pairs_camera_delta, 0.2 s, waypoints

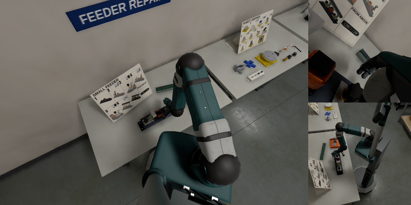R 104 34 1011, 8 37 93, -33 -86 38, 63, tips 16 8 124, 21 85 126, 4 85 125. Base. Head 19 65. Camera 1866, 0 -43 -90

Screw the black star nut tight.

position x=-8 y=-9 z=+4 rotation rx=+0.0 ry=-0.4 rz=+0.2 grip=-1 thumb thumb_x=-1 thumb_y=+0 thumb_z=+0 index index_x=+0 index_y=+0 index_z=+0 middle middle_x=+0 middle_y=+0 middle_z=+0 | base forward=+0 left=+0 turn_left=+0.0
